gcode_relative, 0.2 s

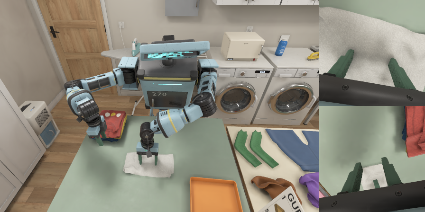R 486 -321 155, 1 9 -100, -100 1 0, 40. L 510 -87 15, 19 1 -98, -1 -100 -1, 72. Base. Camera 1082 24 869, -78 -6 -62, -7 100 -1

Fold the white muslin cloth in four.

T2 G91 G1 X0.4 Y-0.3 Z2.0 A0.0 B0.0 C0.0 S72.5
